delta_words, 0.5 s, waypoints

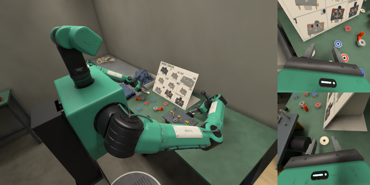R 276 799 848, -56 66 51, 67 -1 74, 51. L -66 787 1160, 73 68 -8, -12 0 -99, 63. Base. Camera 851, -10 56 82, 98 18 0

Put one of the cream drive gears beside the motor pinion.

R right 1 near 1 L left 22 down 12 away 54 ccw 2 tipright 1 B500499500
